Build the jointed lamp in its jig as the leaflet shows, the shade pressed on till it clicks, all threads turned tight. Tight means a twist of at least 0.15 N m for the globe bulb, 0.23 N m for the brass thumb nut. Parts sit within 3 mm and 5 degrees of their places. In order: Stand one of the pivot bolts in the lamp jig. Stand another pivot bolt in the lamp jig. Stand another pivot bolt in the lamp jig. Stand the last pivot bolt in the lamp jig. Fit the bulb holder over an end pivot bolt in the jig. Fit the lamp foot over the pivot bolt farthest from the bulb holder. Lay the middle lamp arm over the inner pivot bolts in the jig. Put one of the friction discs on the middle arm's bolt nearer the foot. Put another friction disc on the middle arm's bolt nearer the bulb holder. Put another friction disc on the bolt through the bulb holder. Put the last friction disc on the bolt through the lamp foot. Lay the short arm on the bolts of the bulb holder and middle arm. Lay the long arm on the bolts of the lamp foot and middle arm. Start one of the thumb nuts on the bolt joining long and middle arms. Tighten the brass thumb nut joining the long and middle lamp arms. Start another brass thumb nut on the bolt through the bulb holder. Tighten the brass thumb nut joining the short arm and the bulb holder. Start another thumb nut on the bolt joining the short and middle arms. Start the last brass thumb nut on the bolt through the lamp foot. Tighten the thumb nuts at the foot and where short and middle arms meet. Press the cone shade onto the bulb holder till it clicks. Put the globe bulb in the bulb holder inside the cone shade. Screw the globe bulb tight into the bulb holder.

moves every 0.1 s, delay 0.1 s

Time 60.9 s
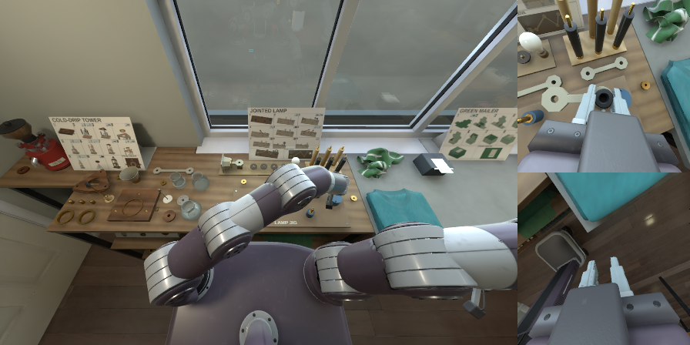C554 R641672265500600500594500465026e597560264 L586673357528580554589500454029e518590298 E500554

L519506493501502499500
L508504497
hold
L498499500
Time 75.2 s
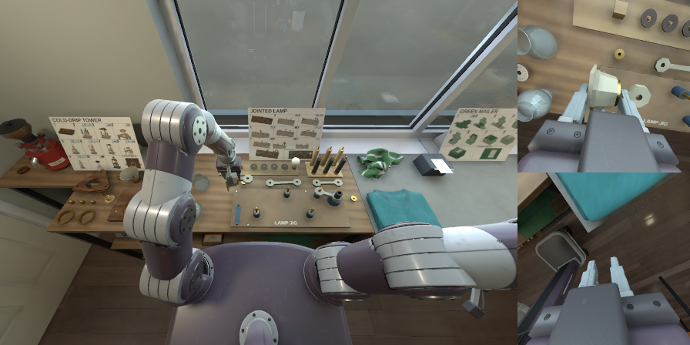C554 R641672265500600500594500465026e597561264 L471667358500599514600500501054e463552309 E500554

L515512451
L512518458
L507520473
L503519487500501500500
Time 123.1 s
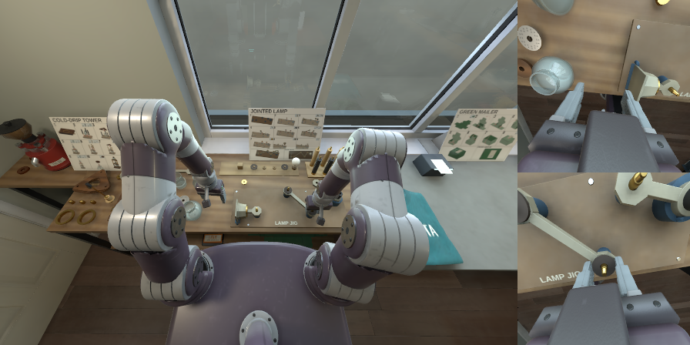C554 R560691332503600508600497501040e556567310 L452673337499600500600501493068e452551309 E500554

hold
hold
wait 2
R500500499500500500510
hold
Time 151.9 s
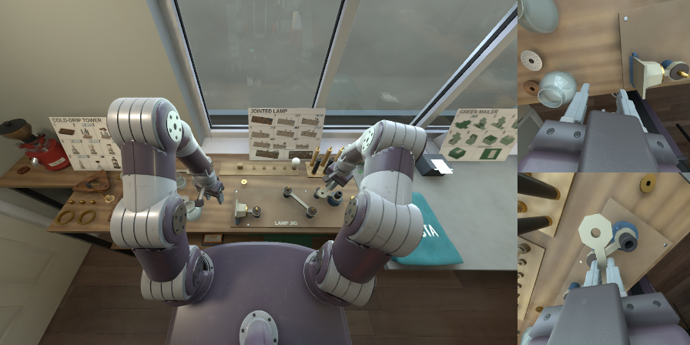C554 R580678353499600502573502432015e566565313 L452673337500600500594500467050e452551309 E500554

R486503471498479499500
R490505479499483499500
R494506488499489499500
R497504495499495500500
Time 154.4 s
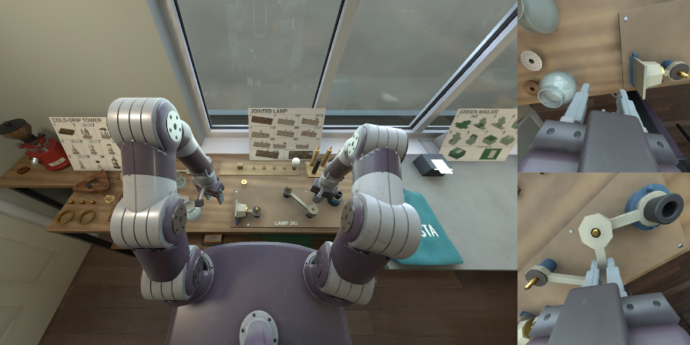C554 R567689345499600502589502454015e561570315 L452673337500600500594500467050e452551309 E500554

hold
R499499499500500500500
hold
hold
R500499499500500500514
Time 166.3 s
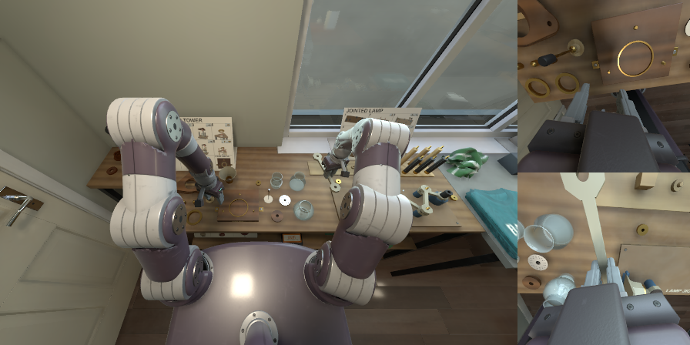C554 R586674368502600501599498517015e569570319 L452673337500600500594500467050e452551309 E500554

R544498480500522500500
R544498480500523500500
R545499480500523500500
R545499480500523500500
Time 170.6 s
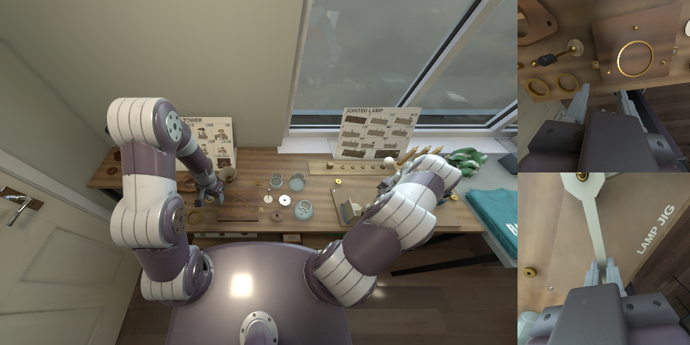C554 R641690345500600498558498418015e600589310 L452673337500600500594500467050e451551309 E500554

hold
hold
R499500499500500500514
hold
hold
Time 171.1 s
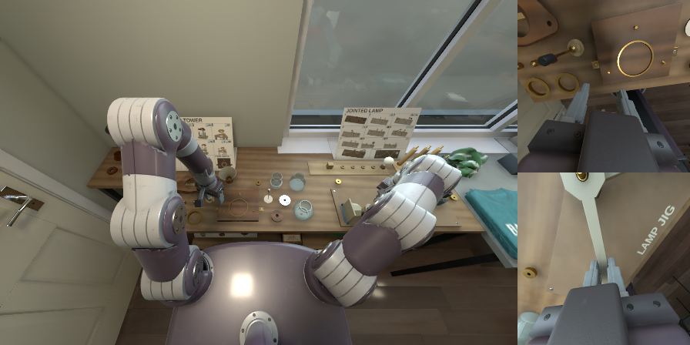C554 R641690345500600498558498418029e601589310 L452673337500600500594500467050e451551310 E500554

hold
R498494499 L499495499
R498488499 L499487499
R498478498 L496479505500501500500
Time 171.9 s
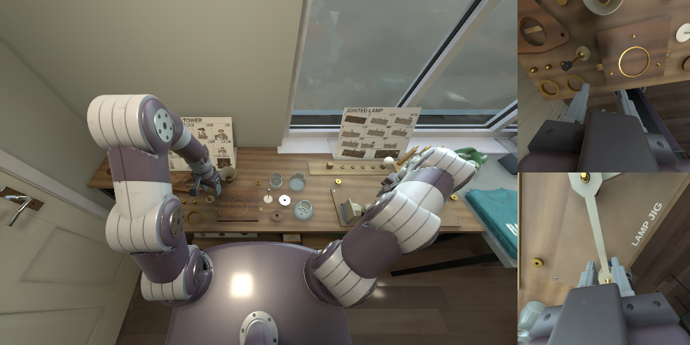C554 R637676342501600499558499418029e595575306 L448662347500600500593500464050e449548307 E500554

R467481471 L480505549500503500500
R466489470500500501500 L481509548501504500500
R467495471 L481514546501504500500
R474502477 L482521543501503500500
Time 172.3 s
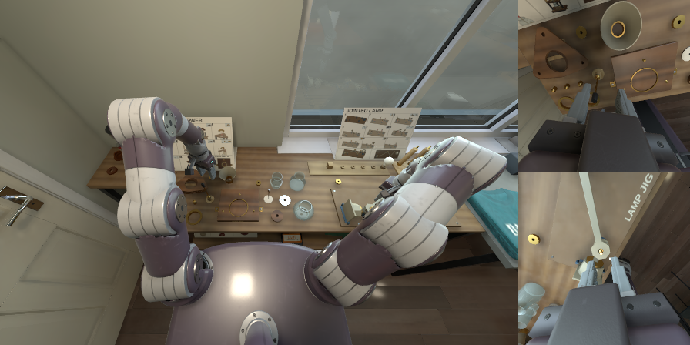C554 R625670330501600500558500418029e586562297 L440665367500600499591499459046e445559320 E500554

R484507486 L484528540501503500500
R492508493 L487535535501503501500
L489541529502503501500
R499501498 L492545521502503500500
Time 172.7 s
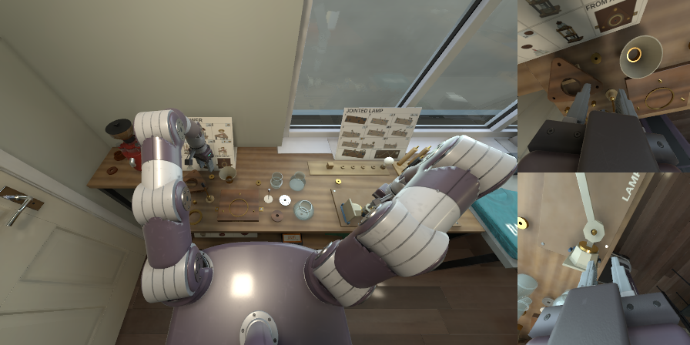C554 R619672325500600500558500418029e585562296 L434678383500600499589499455046e441577332 E500554

L494545513502503500500
L496539506502503500500
L498529502
L500517501501501500500
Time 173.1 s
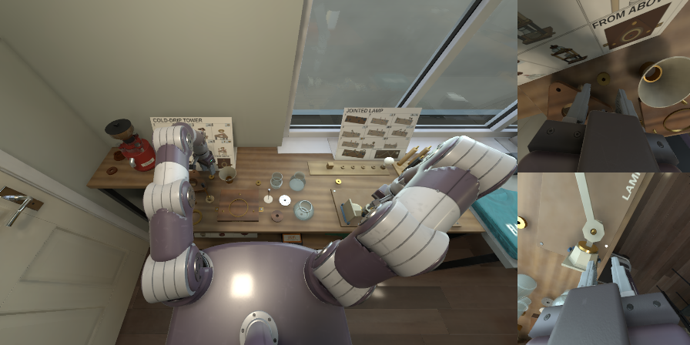C554 R619672325500600500558500418029e585562296 L432696388501600499587499451046e439592337 E500554

L500507500
hold
hold
hold
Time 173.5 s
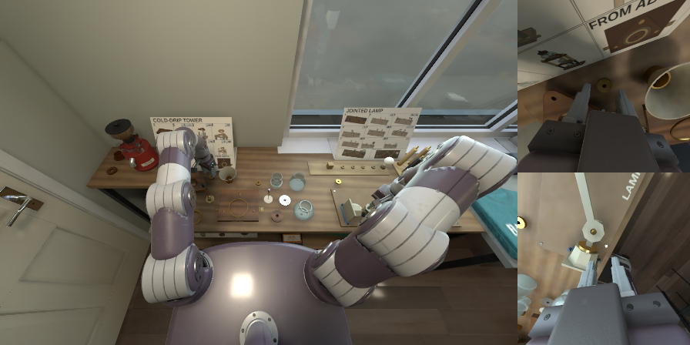C554 R619672325500600500558500418029e585562296 L431699389500600500587500450046e439593338 E500554

L500505499
L500511499
L500515499
L500516499
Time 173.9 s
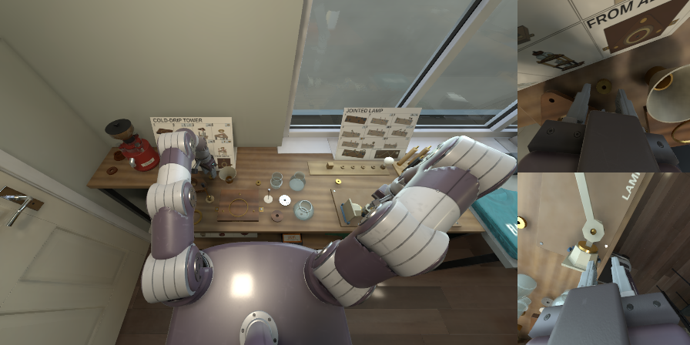C554 R619672325500600500558500418029e585562296 L432702389500600500587500450046e439597339 E500554

L500514499
L499511499
hold
hold
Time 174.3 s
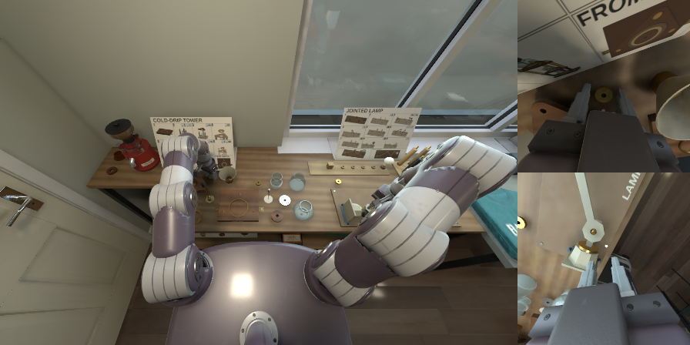C554 R619672325500600500558500418029e585562296 L432708388500600500587500450046e439601339 E500554

L500499499
hold
L500500499500500501460
L499500499500500501460
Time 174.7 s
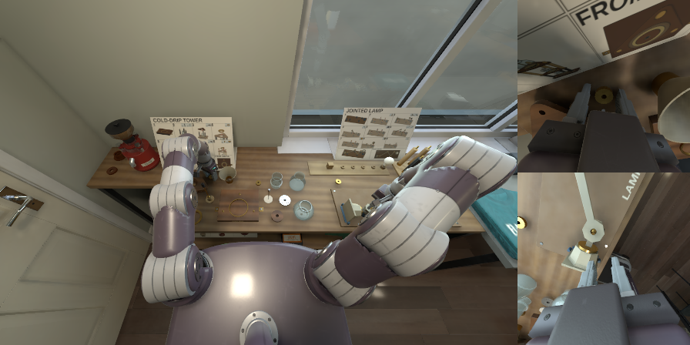C554 R619672325500600500558500418029e585562296 L432708389500600500587500451034e439601339 E500554

L499499499500500500466
hold
hold
hold
L500499499
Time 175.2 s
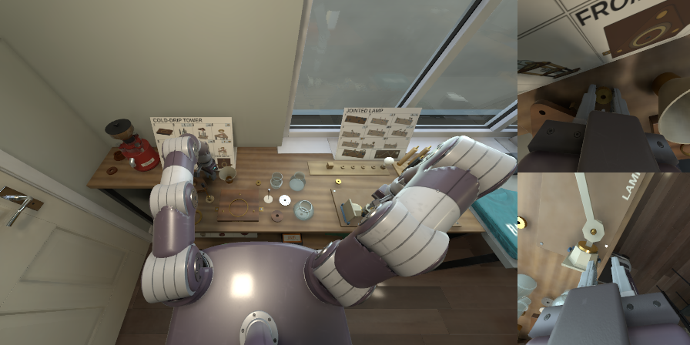C554 R619672325500600500558500418029e585562296 L432708389500600500587500451028e439601339 E500554

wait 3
L499490499
L499479499
L500466498
L500456498
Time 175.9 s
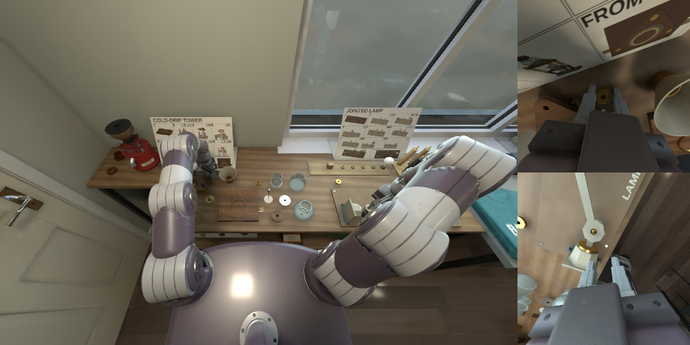C554 R619672325500600500558500418029e585562296 L432702388500600500587500451028e439594338 E500554

L500450498
L500452498
L500462499
L499475500
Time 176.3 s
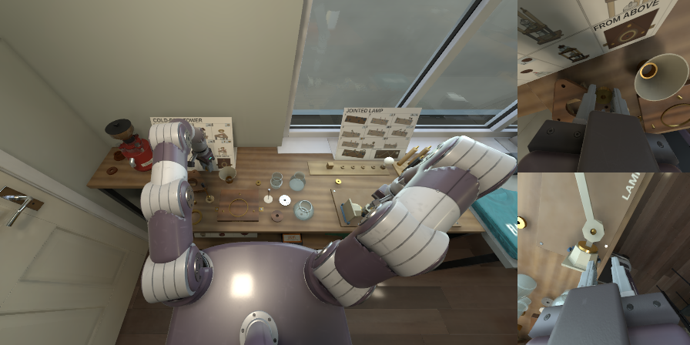C554 R619672325500600500558500418029e585562296 L432683388500600501587501451028e440580333 E500554

L499487500
hold
hold
hold
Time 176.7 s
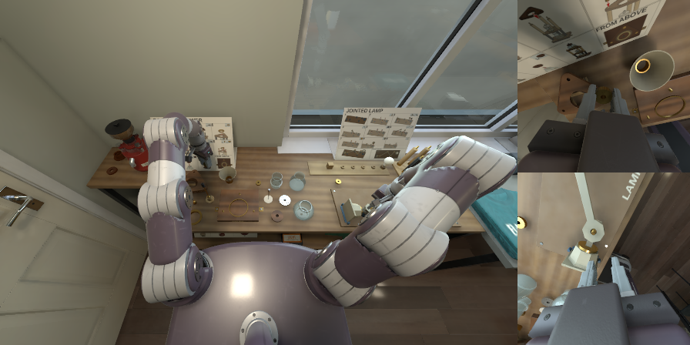C554 R619672325500600500558500418029e585562296 L432678388500600500587500450028e440579333 E500554

hold
B500496500
B500489500
B500480500
B500472500
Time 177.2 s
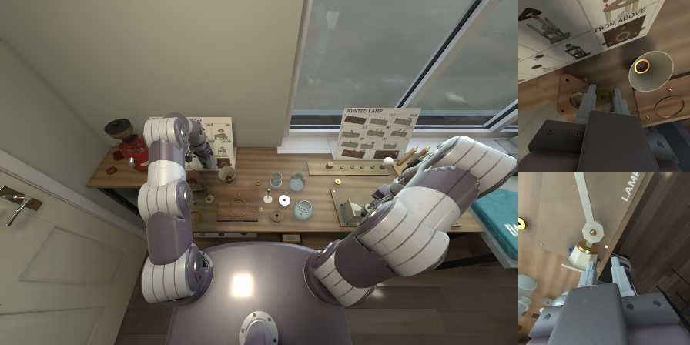C554 R619672325501600500558499418029e588562296 L432678389500600500587500450028e443579333 E500554

B500465500
B500458500
B501451500
B501445500
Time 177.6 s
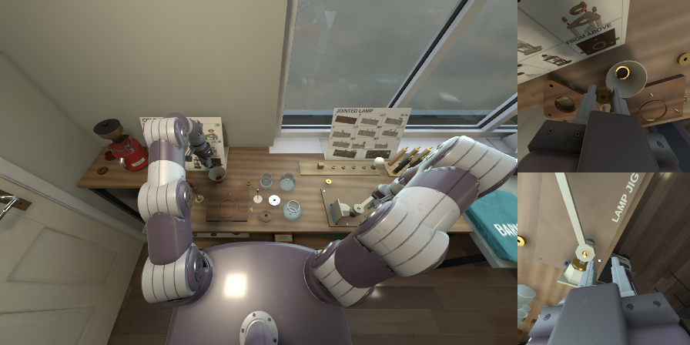C554 R619672325500600500558500418029e589562296 L432678389500600500587500450028e444579333 E500554

B500441500
B500436500
B501433499
B501430499
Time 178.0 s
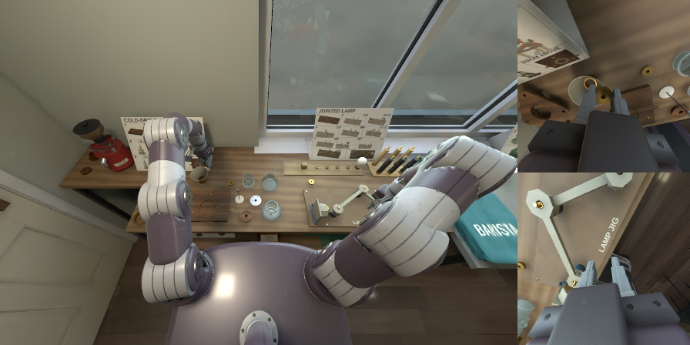C554 R619672325500600500558500418029e590562296 L432678389500600500587500450028e445579333 E500554

B500429500
B500428500
B501429500
B501431500
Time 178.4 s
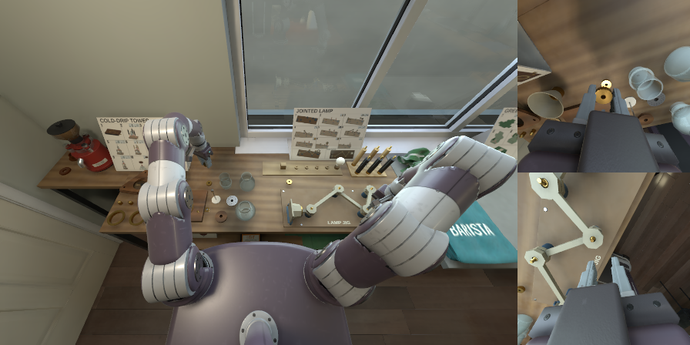C554 R619672325500600500558500418029e589562296 L432678389500600500587500450028e444579333 E500554

L499499499 B500434500
B500437500
B500441500
B500446499
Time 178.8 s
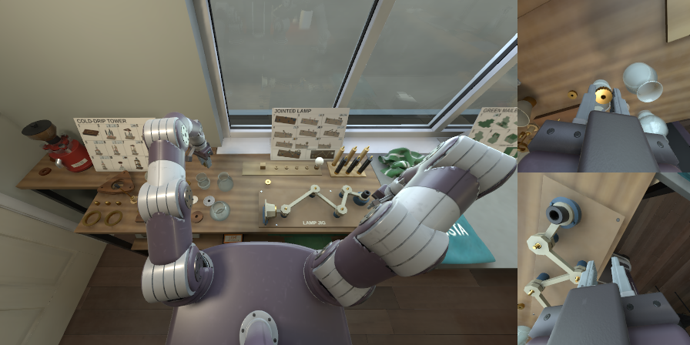C554 R618672325500600500558500418029e588562296 L431678388500600500587500450028e443579333 E500554

B500452499
B501459500
B501466500
B500473500
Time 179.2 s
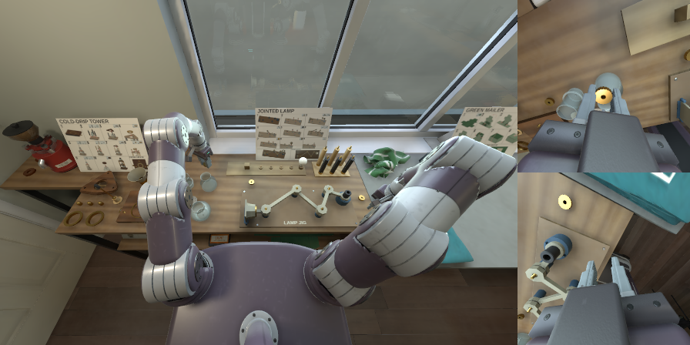C554 R618673325500600500558500418029e586562296 L431678389500600500587500450028e441579333 E500554

B500482500
B500490500
hold
R498498499
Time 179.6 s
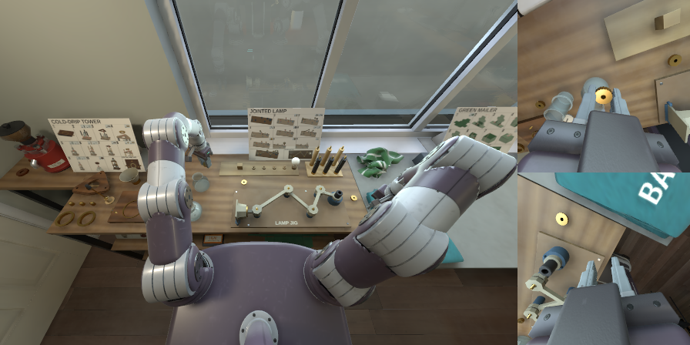C554 R618672325500600500558500418029e584562296 L431678388500600500587500451028e439579333 E500554

hold
hold
hold
hold
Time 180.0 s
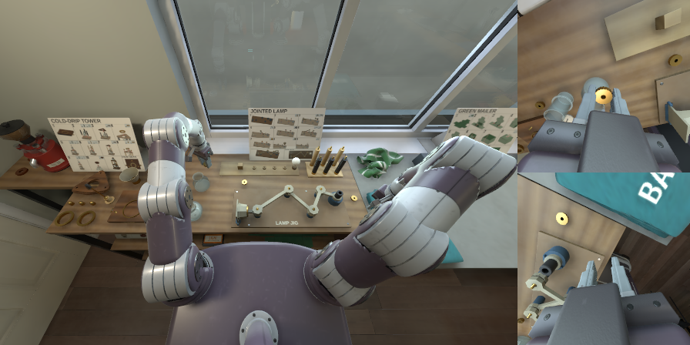C554 R619672325500600500558500418029e586562296 L432678388500600500587500450028e441579333 E500554

hold
hold
L506499497500496500500
L514499495500490500500
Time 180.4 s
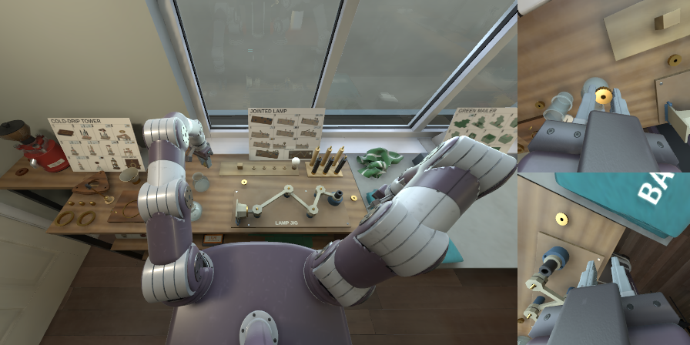C554 R619672325500600500558500418029e585562296 L432678388500600500587500451028e441578333 E500554

L524499492500484500500
L533499489500478500500
L538499488500475500500
L540499487500473500500
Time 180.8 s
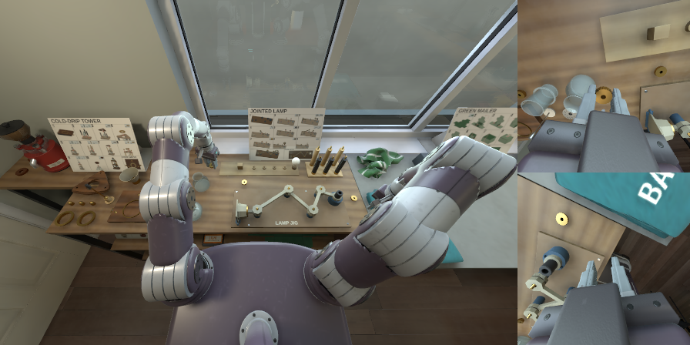C554 R619672325500600500558500418029e585562296 L444678385499600500597501476028e448575331 E500554

L541499487500473499500
L541499487500472499500
L541499487500472499500
L541499488500473499500
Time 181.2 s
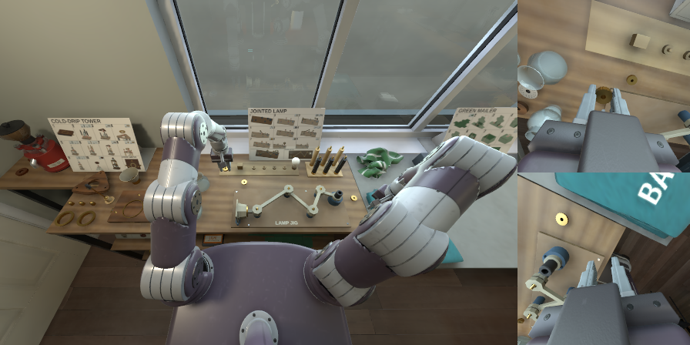C554 R619672325500600500558500418029e585562296 L461678380500600500599500517028e458572329 E500554

L540499488500473500500
L540499487500472500500
L541499487500472499500
L540499488500472499500
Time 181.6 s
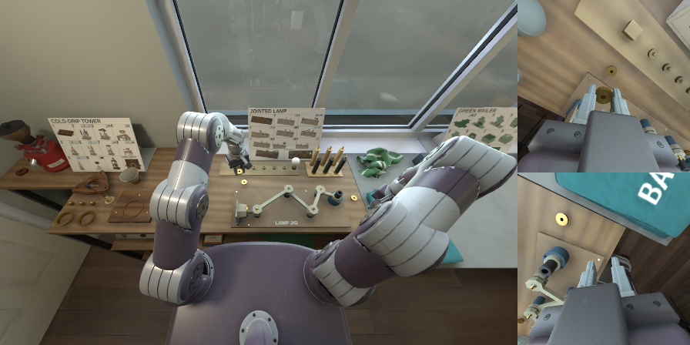C554 R619672325500600500558500418029e585562296 L479678375499600500583500555028e469571326 E500554

L540499488500472499500
L540499488500473499500
L540499487500473500500
L541499487500472500500
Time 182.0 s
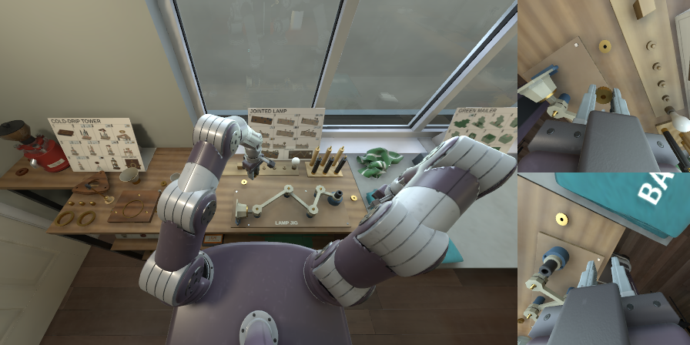C554 R619672325500600500558500418029e585562296 L497678371500600500554500584028e479572324 E500554

L541498488501472499500
L540498488501472499500
L540499488500473499500
L540500488500473499500
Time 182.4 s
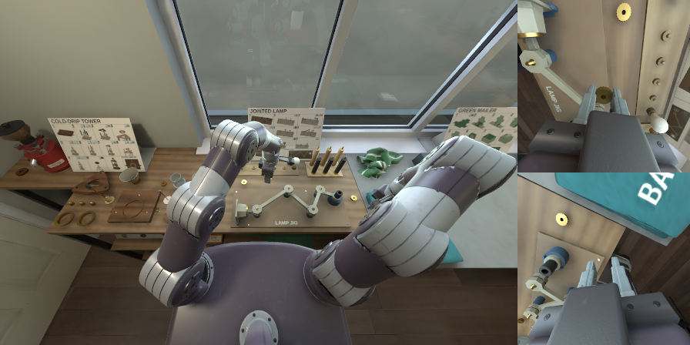C554 R618672325500600500558500418029e585562296 L515678366500600500516500599028e488574320 E500554

L538502489500474500500
L534505490501476500500
L524507492501481499500
L513508495500488499500
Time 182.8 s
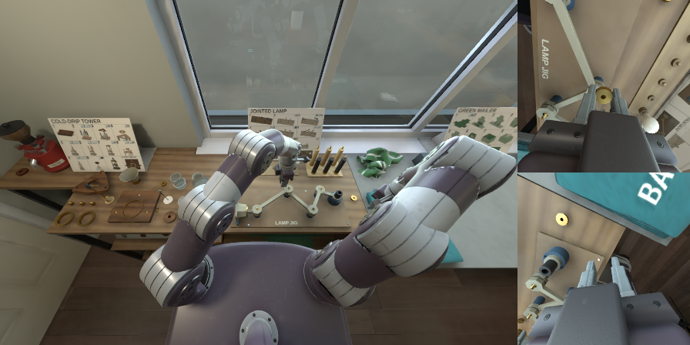C554 R618672325500600500558500418029e585562296 L531680361499600500479500598028e496580318 E500554

L505505498500494499500
hold
hold
hold
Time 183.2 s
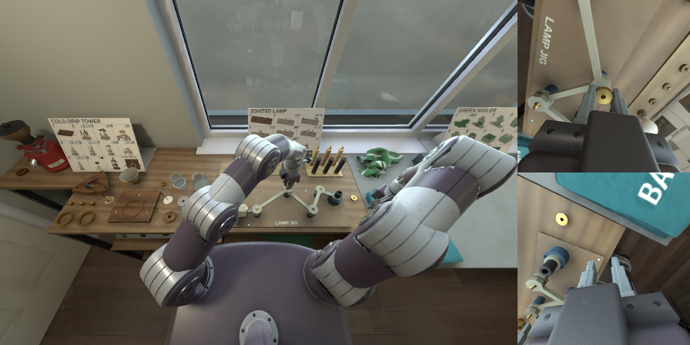C554 R618672325500600500558500418029e585562296 L533682361500600500471500596028e497581318 E500554

hold
L502500498
L505502497
L505504497
L503505497
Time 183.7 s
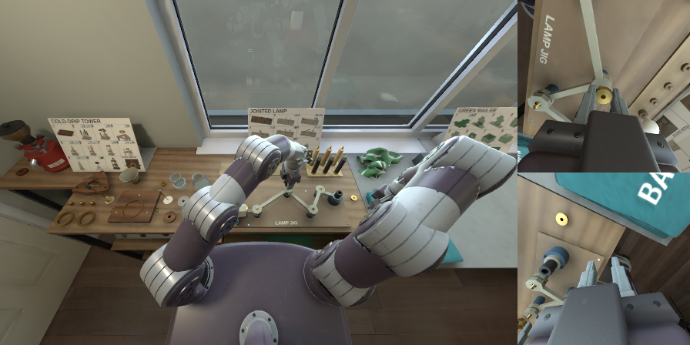C554 R618672325500600500558500418029e585562296 L535683360500600500471500596028e499582318 E500554

L501503497
hold
hold
hold
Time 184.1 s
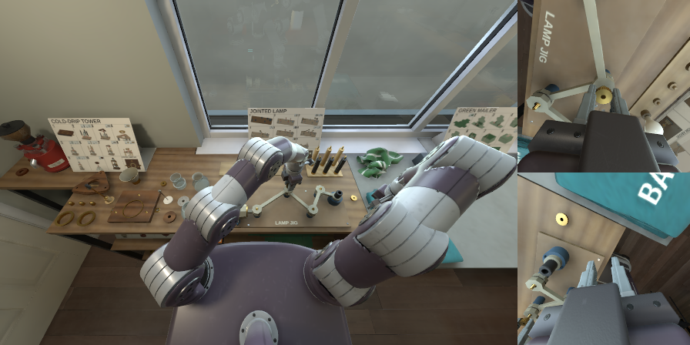C554 R618672325500600500558500418029e585562296 L536684360500600500471500596028e499583318 E500554

L499501500500500501500
L499503500
L500503499
L499503499
L499504499
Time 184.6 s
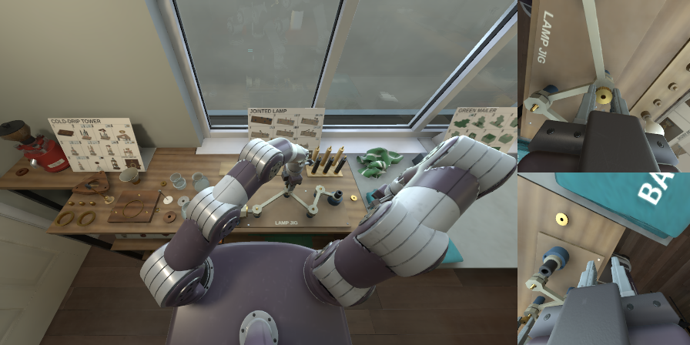C554 R618672325500600500558500418029e585562296 L536686360499600500471500596028e500585318 E500554

L499504499
L499503499
L499499499
hold
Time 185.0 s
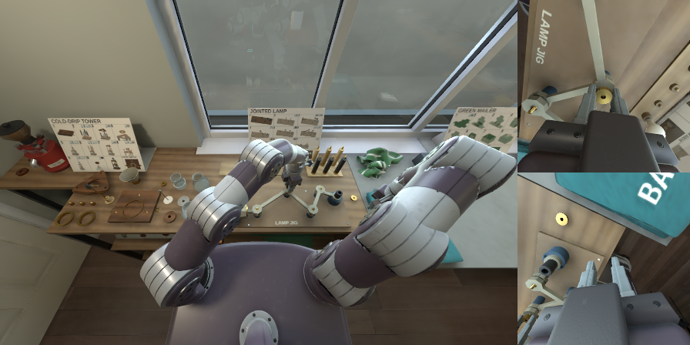C554 R618672325500600500558500418029e585562296 L536687360500600500471500596028e500585319 E500554

hold
hold
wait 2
L499501499
L499503499500504500500
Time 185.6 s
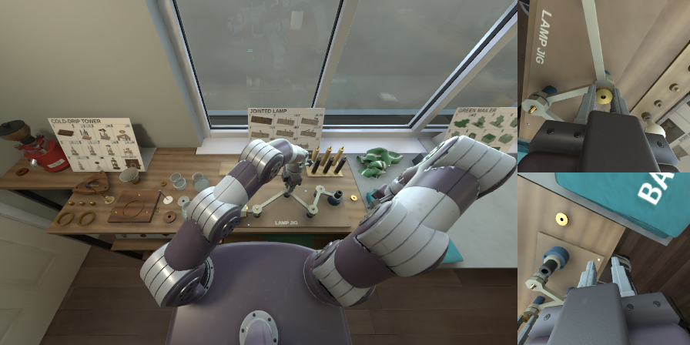C554 R618672325500600500558500418029e585562296 L536687360500600500471500596028e500585318 E500554

L499503499500523500500
L499503499500544500500
L499503499499554500500
L499503499499556500500
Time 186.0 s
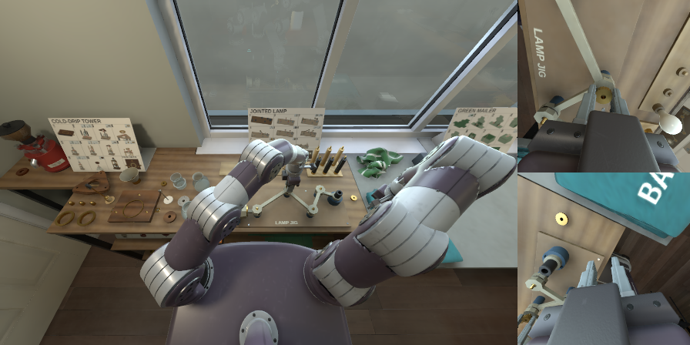C554 R618672325500600500558500418029e585562297 L536687360500600501514499599028e500586319 E500554

L499503499499557500500
L499503499499557500500
L498503499499557500500
L498503498499557500500
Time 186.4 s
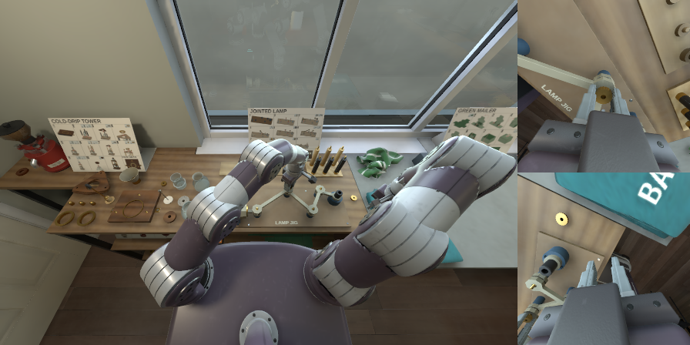C554 R618672325500600500558500418029e585562297 L536687360500600500583500556028e500586319 E500554

L498503498500557500500
L498503498500557500500
L498503499499557501500
L498503499499557501500
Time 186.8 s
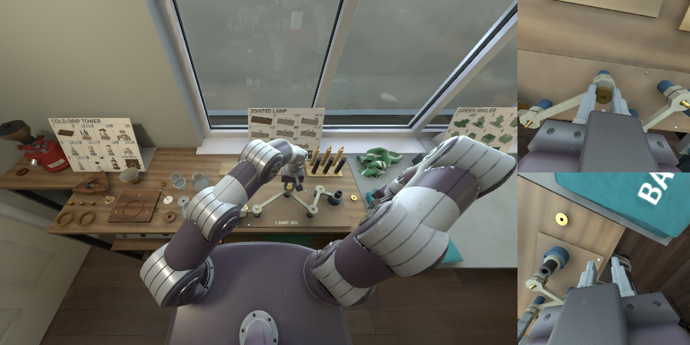C554 R618672325500600500558500418029e585562297 L536687360501600501597500476028e500586319 E500554

L498503499500556500500
L498503498500556500500
L498503499500557501500
L498503499500557501500
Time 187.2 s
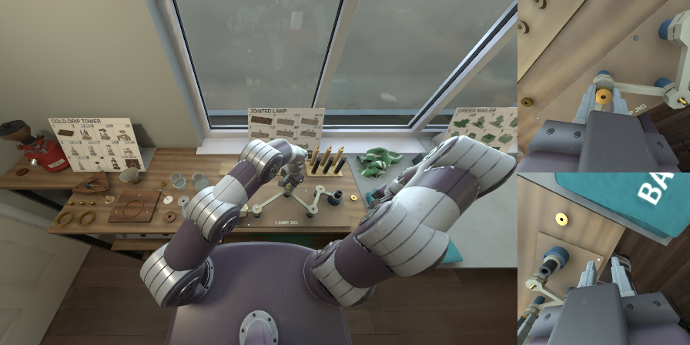C554 R618672325500600500558500418029e585562297 L536687360500600500548500412028e500586319 E500554

L498503499500557500500
L498503499500557500500
L498503499500557500500
L498503499500557500500
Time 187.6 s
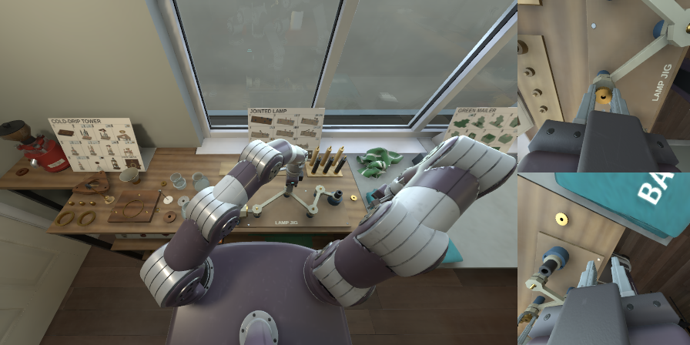C554 R618672325500600500558500418029e585562297 L536687360500600500466500406028e500586319 E500554

L498503499500557500500
L499503499500556500500
L499503499500557500500
L499502499500557500500
